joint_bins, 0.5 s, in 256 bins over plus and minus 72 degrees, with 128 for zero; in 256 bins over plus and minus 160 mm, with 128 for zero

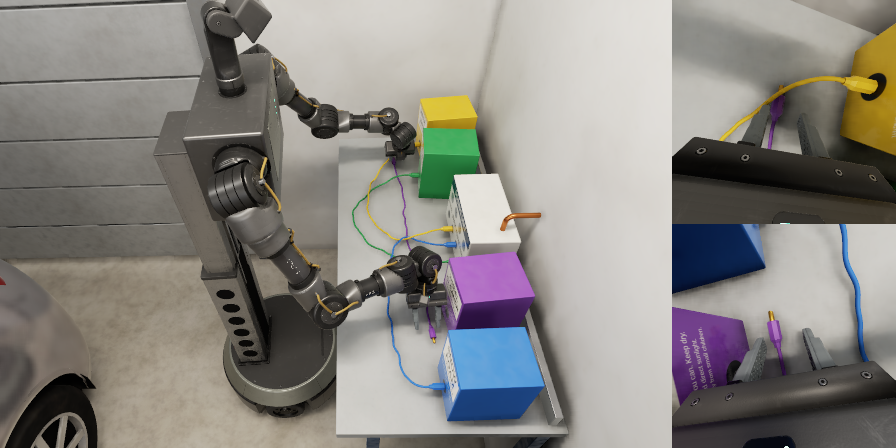R joints 22 16 -31 80 -3 -100 117, 526 -314 35, 5 -45 -89, -100 -1 -5, 51. L joints 27 22 -12 68 -50 -93 142, 542 438 42, 1 46 -89, 100 1 1, 40. Torso joints 938. Base. Camera 276 -959 1234, 0 66 -75, 100 -5 -4

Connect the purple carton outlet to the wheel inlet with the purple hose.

129 127 130 119 127 132 125 119 127 131 122 124 133 136 128 92 128 128 128 128
